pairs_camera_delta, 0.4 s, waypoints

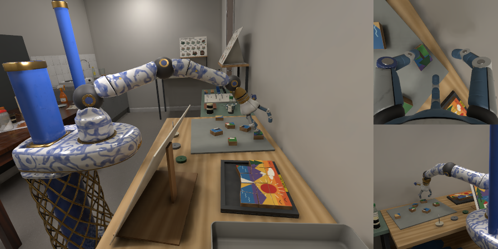R 365 2 968, 60 77 20, 26 5 -96, 74, tips 0 -45 146, 39 22 147, -39 22 147. Base. Camera 448, -6 -93 -35

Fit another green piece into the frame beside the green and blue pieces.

position x=+9 y=+4 z=+15 rotation rx=-0.9 ry=-1.3 rz=-3.2 grip=+1 thumb thumb_x=+0 thumb_y=+1 thumb_z=+0 index index_x=+0 index_y=+1 index_z=+0 middle middle_x=-1 middle_y=+0 middle_z=+0 | base forward=+0 left=+0 turn_left=+0.0
